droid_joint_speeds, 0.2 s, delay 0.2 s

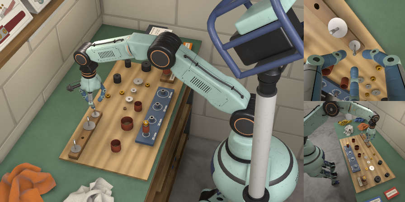R joints 7 47 61 1 66 66, 623 -78 121, -2 0 -100, 29 -96 -1, 38, tips 0 -27 147, 23 13 147, -24 14 147. Torso joints 287. Base. Camera 47 1005 1268, 20 -69 -69, -96 -28 0

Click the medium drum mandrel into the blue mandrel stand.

[0.00, 0.06, 0.02, 0.00, -0.08, 0.00, 0.78, 0.000, 0.025, 0.000, -0.026, -0.009, 0.002, 0.025, -0.014, 0.000, 0.000, 0.000, 0.000, 0.00]
